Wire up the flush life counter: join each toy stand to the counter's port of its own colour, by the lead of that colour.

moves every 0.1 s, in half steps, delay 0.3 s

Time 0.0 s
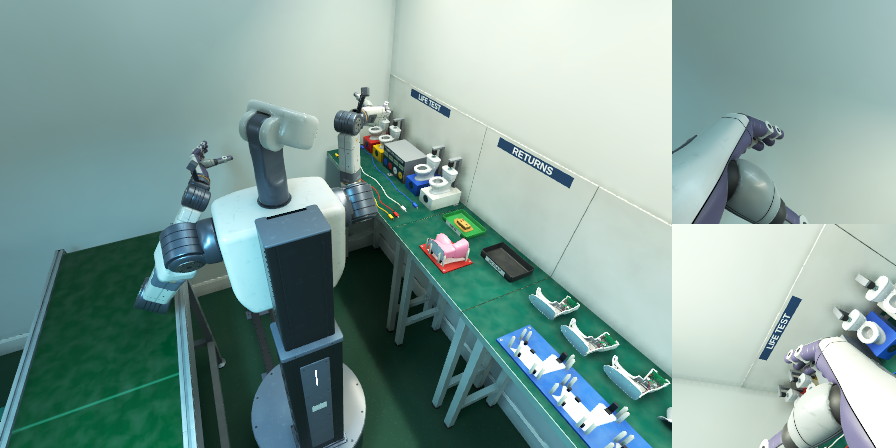C538 R529609568494489599593536510096t515488623i521606624m504606625r487607622l472604602e510689517 L392638531553494584583520449096t515512623i521394624m504394625r487393622l472396602e357705428

hold
R500496500 L500496500
R500482500e500482500 L500484500e500482500
R500466500e500466500 L500466500e500464500
R501448499e500450503 L500448500e500450503
R501444499e499444507 L501444499e499448507
R500444500e499444507 L500444500e499450507
R499452501e499450501 L500450500e500452503
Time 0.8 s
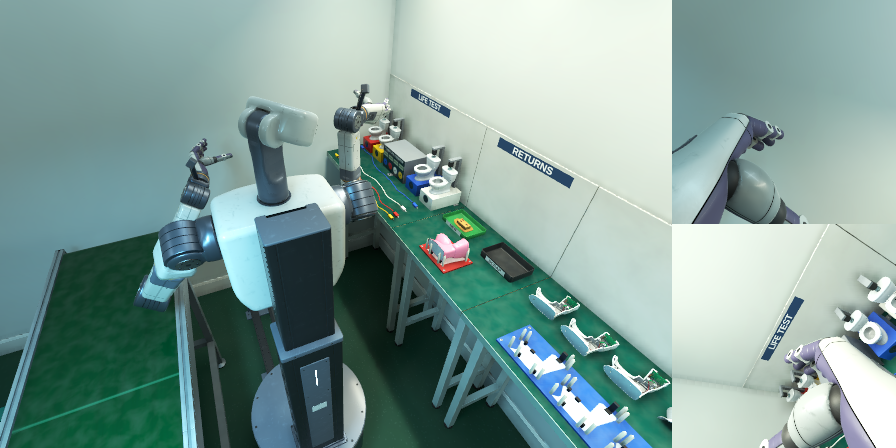C538 R529606568494489599593536510096t515488623i521606624m504606625r487607622l472604602e510686517 L392635531553494584583520449096t515512623i521394624m504394625r487393622l472396602e357702428

R500454500e500454500 L499452501e500452500
R500454500e500454500 L500454500e500454500
R500456500e501458499 L500458500e500456497
R500468500e501468490 L500468500e503462489
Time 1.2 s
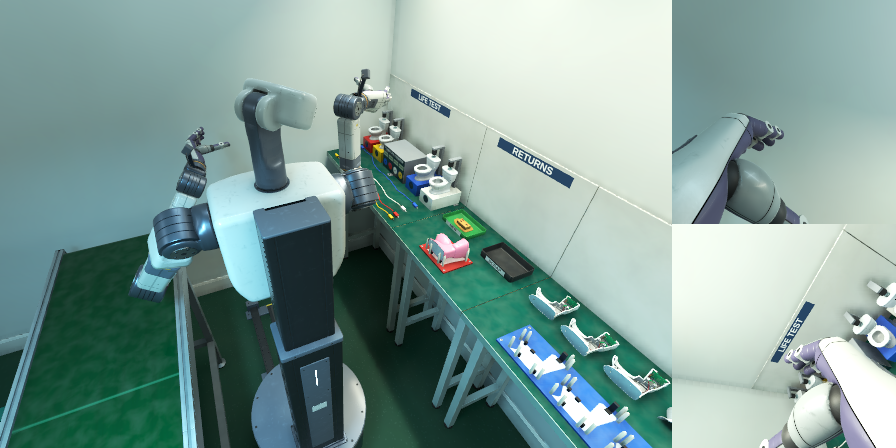C538 R529595568494489599593536510096t515488623i521606624m504606625r487607622l472604602e510675518 L393624531553494584583520448096t515512623i521394624m504394625r487393622l472396602e356692429

Re503484489 Le504476487
hold
hold
hold
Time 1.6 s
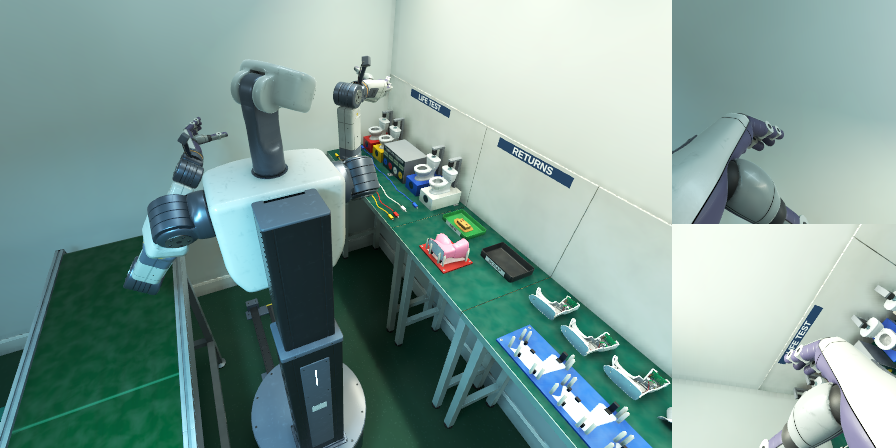C538 R529587568494489599593536510096t515488623i521606624m504606625r487607622l472604602e510667518 L392616531553494584583520449096t515512623i521394624m504394625r487393622l472396602e357683428

hold
hold
Rm500498500
Ri498500500m500481499r500489501l500498501
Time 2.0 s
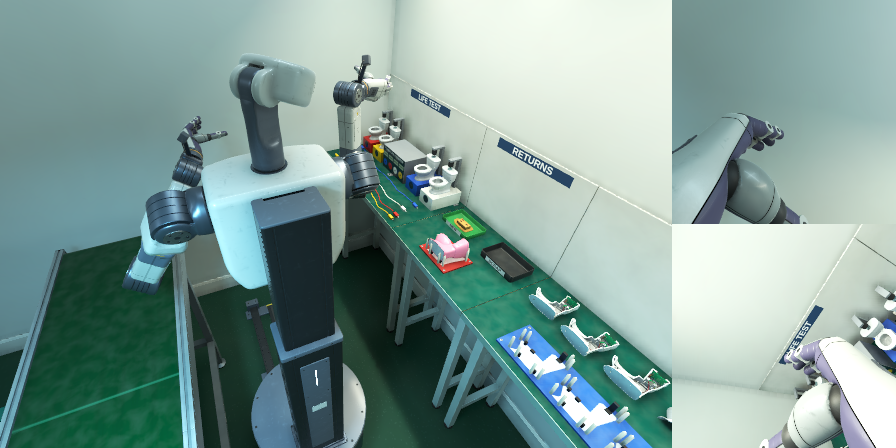C538 R529587568494489599593536510096t515488623i521606624m504606625r487607622l472604602e510667517 L392616531553494584583520449096t515512623i521394624m504394625r487393622l472396602e357682427

Ri496500500m500456485r500458494l502476507
Ri495500500m502445462r502437467l506446496
Rm502460457r503451448l507440468
Ri498500500m502484470l505463455
Rl501490466
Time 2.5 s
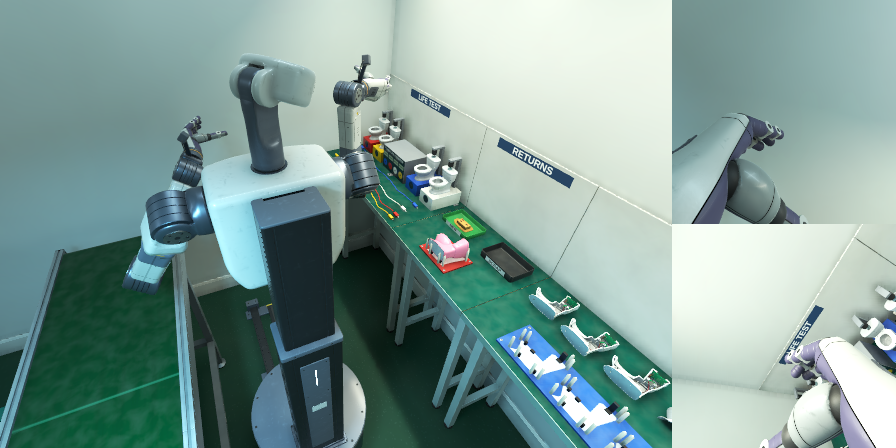C538 R529587568494489599593536510091t515488623i519605624m504583622r487589622l472597606e510667517 L392616531553494584583520449096t515512623i521394624m504394625r487393622l472396602e357682427

Rm500499494l500500486
Rm500500495r500500495l500501494
Lm500502500
Li498500500m500519499r500511501l500502501
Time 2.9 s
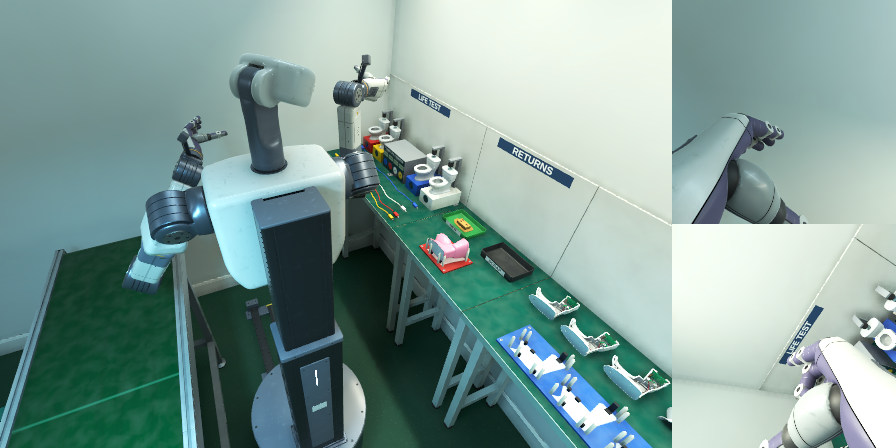C538 R529587568494489599593536510072t515488623i515605624m506544579r490540571l479538566e510667517 L392616531553494584583520449096t515512623i521394624m504394625r487393622l472396602e357682427

Li496500500m500544485r500542494l502524507
Li495500500m502554462r502563467l506554496
Lm502540457r503550448l507560468
Li498500500m502516470l505537455
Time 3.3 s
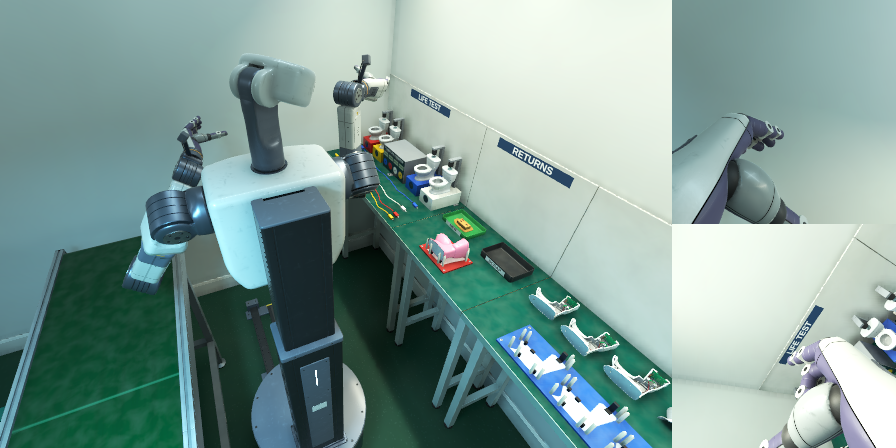C538 R529587568494489599593536510072t515488623i515606624m506544574r490540566l479539560e510667517 L392616531553494584583520449096t515512623i521394624m504400625r487396622l472396603e357682427

Ll501510466
Lm500501494l500500486
Lm500500496r500499495l500499494
Lm500500497e517512503
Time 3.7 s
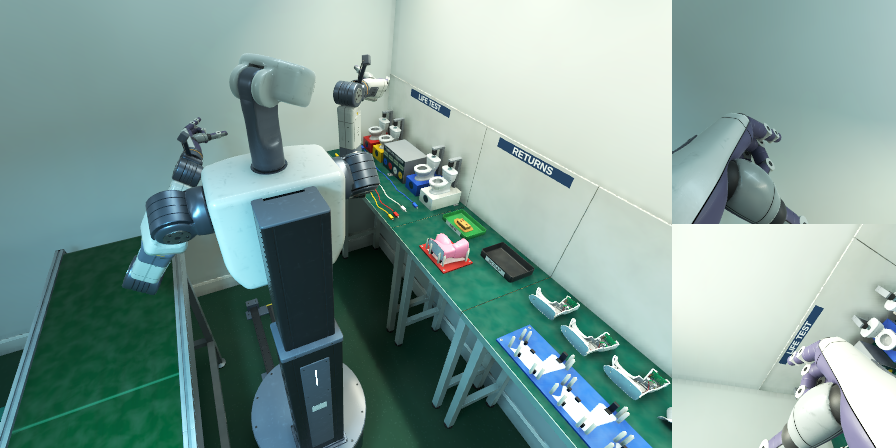C538 R529587568494489599593536510072t515488623i515606624m506544574r490540566l479539560e510667517 L392616531553494584583520449072t515512623i516396624m506456581r490461574l479462576e357682427

Lr500500498e547528507
Lr500500499e571540512
Le581542513
Le585538515
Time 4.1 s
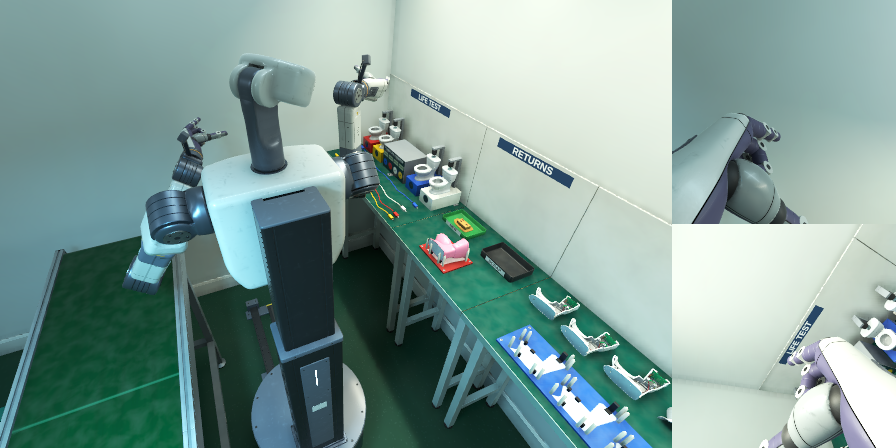C538 R529587568494489599593536510072t515488623i515606624m506544574r490540566l479539560e510667517 L392616531553494584583520449072t515512623i515394624m506456575r490460567l479461560e358683428

Le589532516
Le590526518
Le571518515
hold
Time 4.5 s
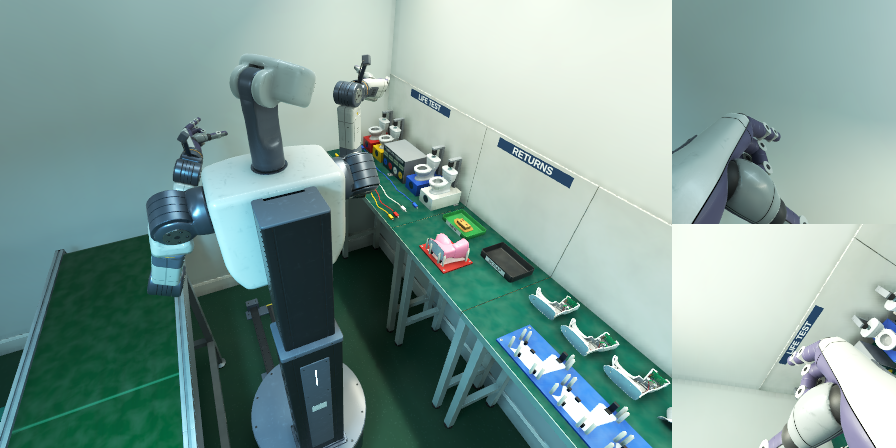C538 R529587568494489599593536510072t515488623i515606624m506544574r490540566l479539560e510667517 L393616531554494584583520448072t515512623i515394624m506456575r490460566l479461560e372690430

hold
hold
R504524507492498497500t500508502i500493502 L493516499494500503500t500492502i500507502e476498487
R511554514484494493500t500512501i500489501 L486536500486498508500t500488501i500511501e461496477
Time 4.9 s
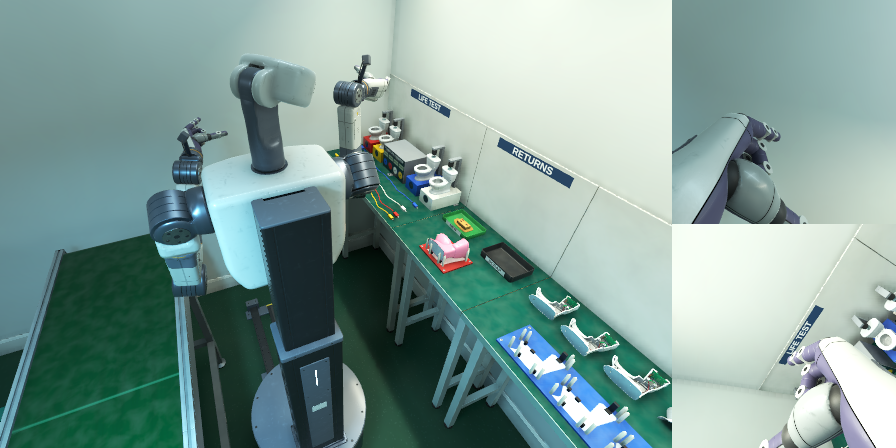C538 R529587568494489599593536509072t515488623i515606624m506544574r490540566l479539560e510667517 L393616531554494584583520448072t515512623i515394624m506456575r490460566l479461560e385694433

R520590520475490489500t500512501i500487501 L479560498477500514500t500488501i500513501e447494463
R525610520470488487500t500511500i500488500 L476574498472500517500t500489500i500512500e445492456
R531624514468488487500t500511500i500488500 L473582493469502517500t500489500i500512500
R532624507468490487500t500511500i500488500 L476584487467504518500t500489500i500512500
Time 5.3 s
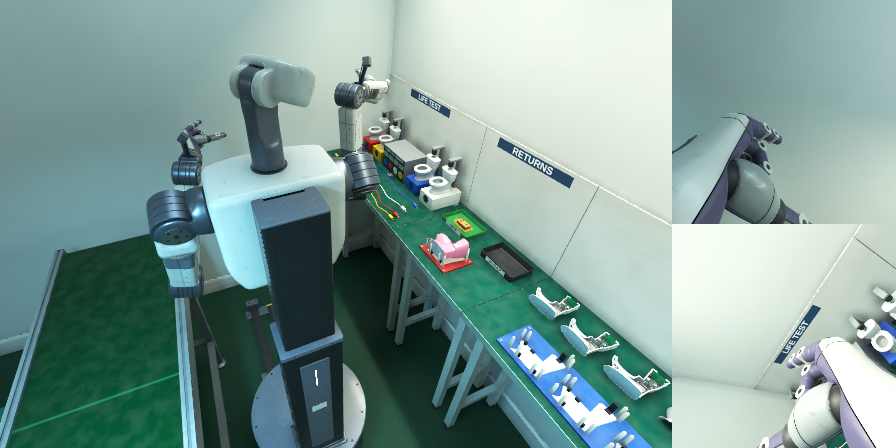C538 R530592569492494600593534509061t515495625i515598626m506544574r490540566l479539560e511669515 L391619531553498585583520448061t515505625i515402626m506456575r490460566l479461560e382694431

R535626499468490487500t500511500i500488500e537558418 L477584483469506520500t500489500i500512500
R538626490468492487500t500510500i500488500e540554413 L479584479469510520500t500490500i500512500
R541624479468492487500t500509500i500488500e540548407 L482582473469512520500t500491500i500512500
R543620472470492487500t500509500i500495500e533542403 L485580467472514520500t500491500i500505500
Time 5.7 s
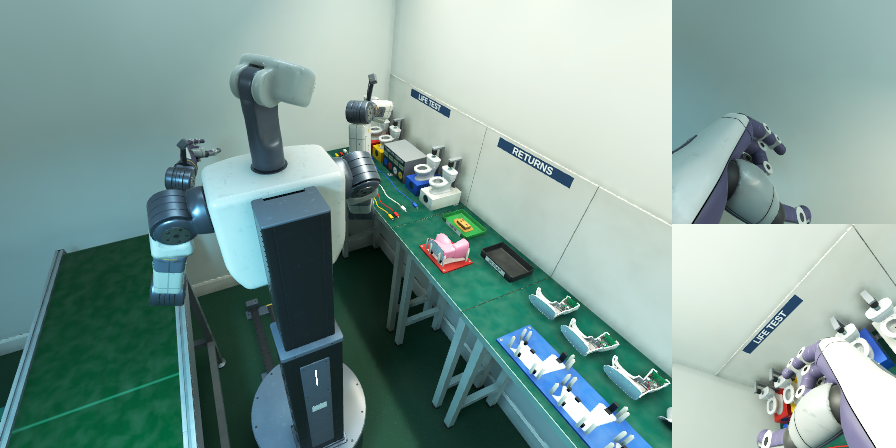C538 R535615572485514598595528510039t515509625i515582625m506544574r490540566l479539560e518682502 L387635530553521582580518443039t515491625i515418625m506456575r490460566l479461560e371692421

R544614465472492488500t500510500i500495500e530538400 L486578463472516520500t500490500i500505500
R546612458472494488500t501512497i501486496m500500499r500501499l500500499e529532398 L488576459473518518500t501488497i501514496m500500499r500499499l500500499
R548610449470496487500t500503500i500497500m500500501r500501500e528524394 L489574455473520518500t500497500i500503500m500500499r500499500
R550606442472496486500t501513496i502487496m500500499r500500499e526518390 L492572452476522518500t501487496i502513496m500500499r500500499
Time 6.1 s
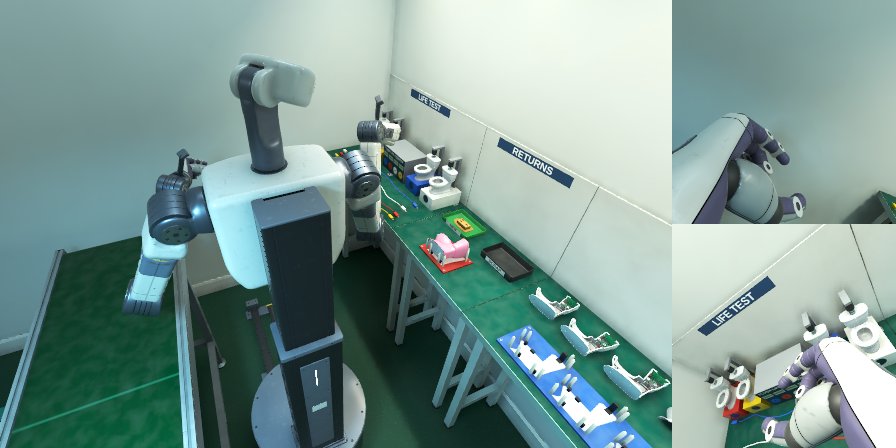C538 R542640569482536592597522511020t515521625i516569626m506544574r490540566l479539560e525692484 L383652524555544572574516434021t515479625i516431626m506456575r490460566l479461560e360687410

R551600432473496487500t502527490i504477490m500500497r500500497l501500497e523512387 L493568448476526518500t502473490i504523490m500500497r500500497l501500497
R551594427473496487500t499497501i498505501m500500501r500500501l501500501e521506387 L496566442477528517500t499503501i498494501m500500501r500500501l501500501
R554590421473498487500i498515505m500500502r500500501l500500501e543488376 L496562436479530515500l500500501
R556584417475498486500m500500502e550476372 L496558434482532515500i498487504m500500502r500500502
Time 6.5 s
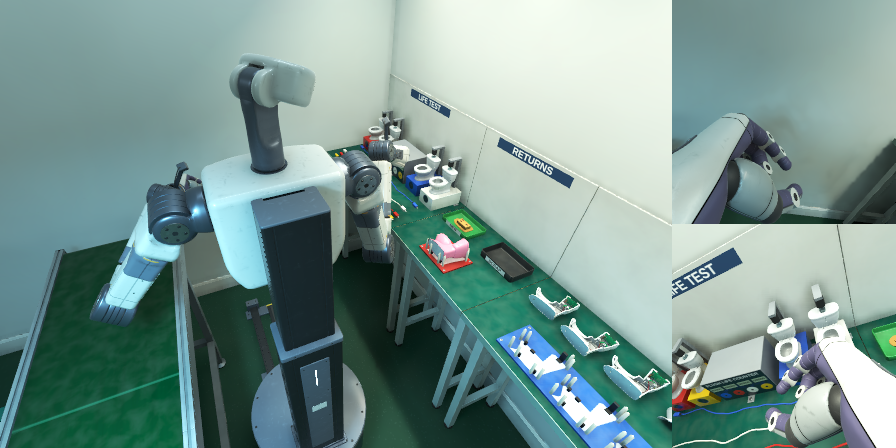C538 R552662559482554582598515511006t516531623i516560624m506544574r490540566l478539559e530697463 L381667515556562555563512423006t516469623i516440624m506456574r490459566l478461559e350679398

R557578410475498486500i499505501e553462369 L496554431483534514500
R554568407475498486500e548452374 L499550431486534514500
R546552415477498489500e545446391 L500540438489530511500
R537540430482500490500e546444410 L500530449491524508500
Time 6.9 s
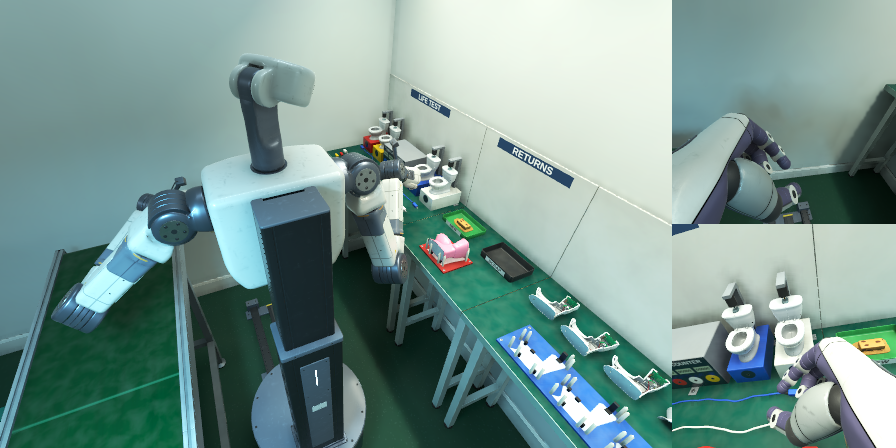C538 R562680544486569571599508511009t515530624i516564626m506544574r490540566l479539559e538695439 L380680503558574534545506411010t515470624i515436625m506456574r490460566l479461559e340666386

R526528452487500493500e533456439 L500520463494518506500
R519518468492500494500 L499512476497512503500
R509508483 L499506487
R503504492497500500500
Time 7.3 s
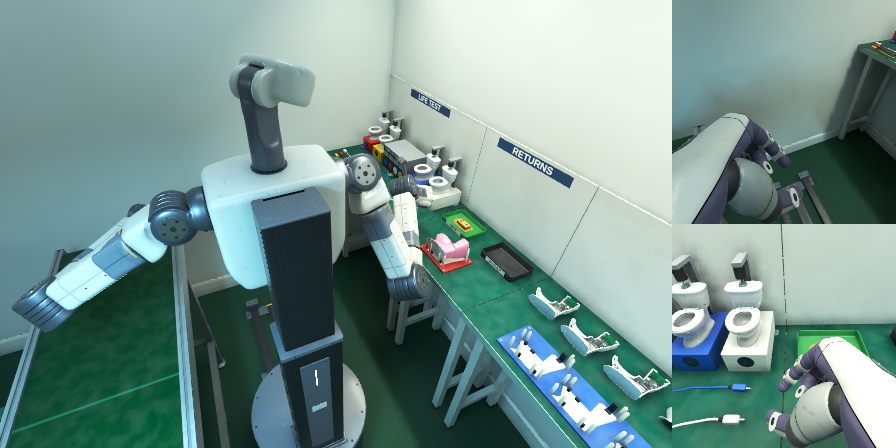C538 R572691527491579560599502512011t515528624i515565625m506544574r490540566l478539559e546686418 L380688490557581517526501404012t515472624i515435625m506456574r490460566l478461559e334651379

hold
R501500501
hold
B502500501
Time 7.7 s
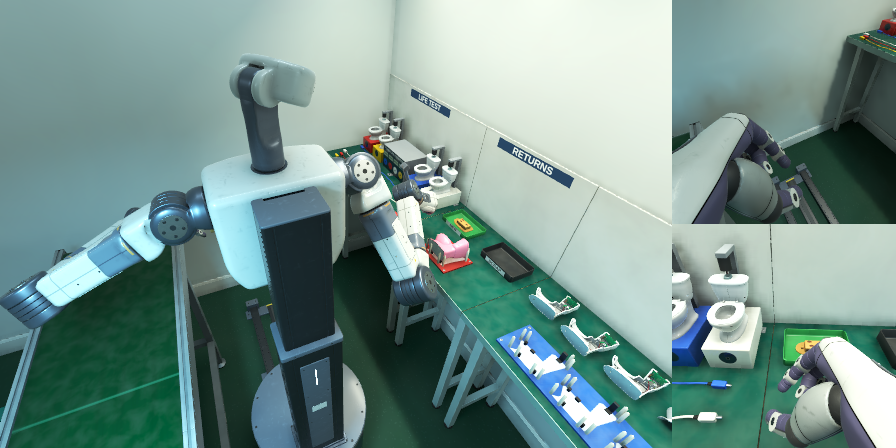C538 R574694522493582557599500512011t515528624i515565625m506544574r490540566l478539559e548682412 L380690486556582513521501402012t515472624i515435625m506456574r490460566l478461559e332647377

B507500502
B516500504
B525500507
L499504504497502500500 B533500509
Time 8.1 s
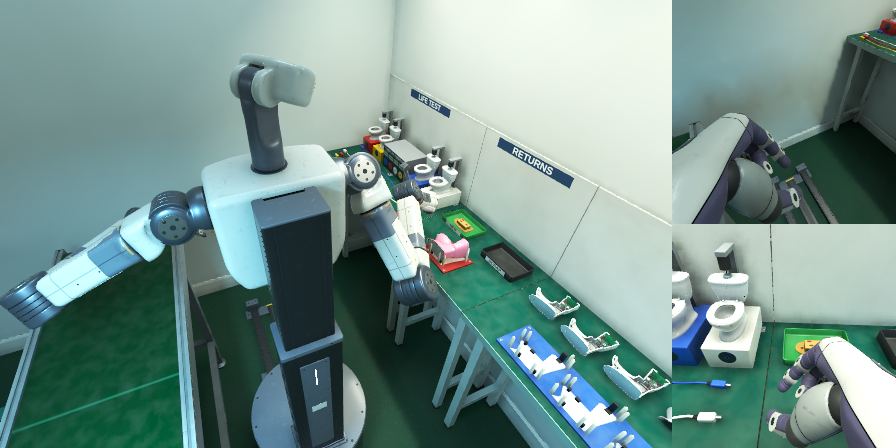C538 R574694522493582557599500512011t515528624i515565625m506544574r490540566l478539559e549682413 L380690486556582513521501402012t515472624i515435625m506456574r490460566l478461559e332647377

L499504504 B540499511
B548499514
B554499516
B559498517
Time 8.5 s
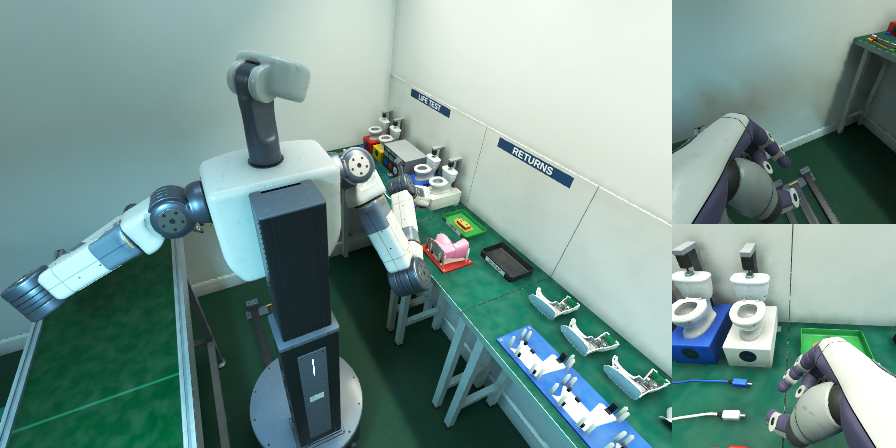C538 R569694533492582557599500514011t515528624i515565625m506544574r490540566l478539559e545682423 L375690493556582513523500403012t515472624i515435625m506456574r490460566l478461559e329647384

B565496518
B568495519
B571495520
B572494521
